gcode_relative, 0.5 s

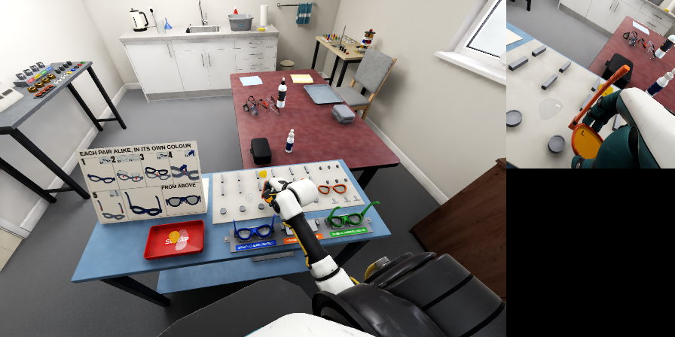R 442 -267 66, 12 21 -97, 98 -19 8, 39, tips 16 19 124, 24 73 125, 6 73 125, -10 43 56, -22 42 51. Base. Head -23 47. Camera 63 -36 714, 63 -26 -73, -39 -92 0

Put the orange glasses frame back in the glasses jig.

G91 G1 X-54.6 Y-11.6 Z-5.9 A-1.3 B1.1 C0.0 S24.2
